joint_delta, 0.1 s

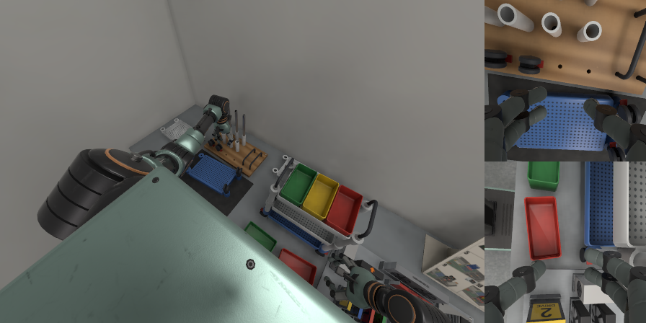R joints -28 10 139 27 -97 5, 293 -180 195, 17 32 -93, 97 9 20, 42, tips 0 -30 145, 12 29 147, -12 29 147. L joints 26 32 66 29 -96 84, 522 486 163, -1 -1 -100, 11 -99 1, 40, tips 0 29 145, 12 -28 147, -12 -28 147. Torso joints 829. Base. Head 37 55. Camera 110 45 828, 45 35 -82, 61 -79 0

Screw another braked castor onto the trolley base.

R500500500500500500499t500500500i500500499m500500500 L523518465505507730500t500500500i500500500m500501500 B500500500
